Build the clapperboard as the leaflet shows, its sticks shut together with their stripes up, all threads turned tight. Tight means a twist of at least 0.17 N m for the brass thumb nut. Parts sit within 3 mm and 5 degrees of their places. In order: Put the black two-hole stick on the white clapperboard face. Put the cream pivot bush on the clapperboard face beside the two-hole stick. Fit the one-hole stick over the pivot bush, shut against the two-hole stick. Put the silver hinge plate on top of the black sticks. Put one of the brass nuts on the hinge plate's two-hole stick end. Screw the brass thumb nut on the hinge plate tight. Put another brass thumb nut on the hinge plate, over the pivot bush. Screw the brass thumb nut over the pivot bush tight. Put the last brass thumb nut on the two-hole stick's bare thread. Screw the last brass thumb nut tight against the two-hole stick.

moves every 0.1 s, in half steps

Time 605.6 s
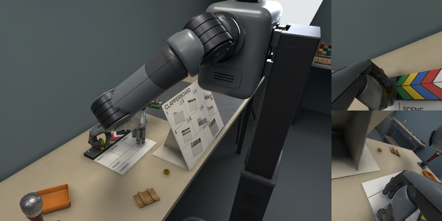C529 R477672490500600500502500400034t517522624i526572625m506572624r487540566e534566541 L435668470500600499600500498015t516470623i525439624m506438623r487460565e469578389

Lt506462481m500518491r500500497
Lt505464482i498519492m500517492r500500497
Lt505466485i499518493m500516493r500500497
L496502500500502500500t504470487i499516494m500514494r500500497
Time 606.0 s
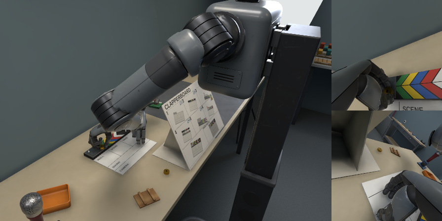C529 R477672490500600500502500400034t517522624i526572625m506572624r487540566e535566541 L435668470500600499600500498014t516469622i525439624m506439623r487460562e469578389

L497502499500512500500t504473489i499514495m500512495r500500497
L497502499500526500500t503477491i499511496m500510496
L498502501500544500500t502480493i499510497m500508497r500499498e483474477
L498502501500560500500t501482494r500499498
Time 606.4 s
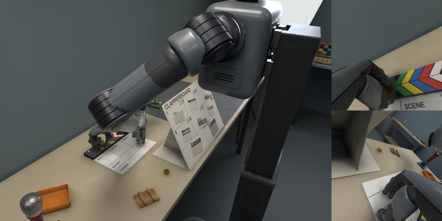C529 R477672490500600500502500400034t517522624i526572625m506572624r487540566e534566541 L435668470499600499598500479014t518469623i525438624m506439623r487460559e467575386

L497502502501578497500m500507497
L499502503501590497500r500499499e476454473
L499502503501584497500t499480493i499511496m500507497
L498502501501572497500t498478493i499512496m500508497r500499499
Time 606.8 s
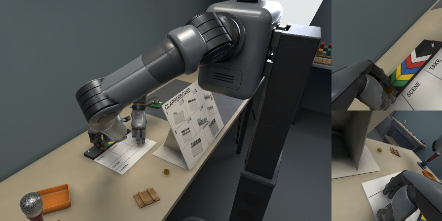C529 R477672490500600501502500400034t517521624i526572625m506572624r487540566e535566541 L435668470499600499570500428014t521469623i525438624m506439623r487458557e462567381

L497502499501554497500t497476491i499513495m500510496r500499499
L496502498500538500500i499514495m500511495
L494502499500522500500t496477491i499512496
L494502499t494478492i499511496m500511495
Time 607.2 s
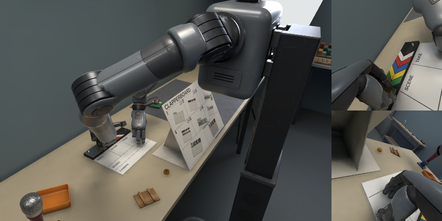C529 R477672490500600500502500400034t517522624i526572625m506572624r487540566e535566541 L435668470500600499546500411012t522468623i525440624m506439624r486457556e460563381

hold
Lt492480492i499510496m500509496
L494502499500504500500t491482493i499509497m500508497
L494502499500518500500t491483494i500508497
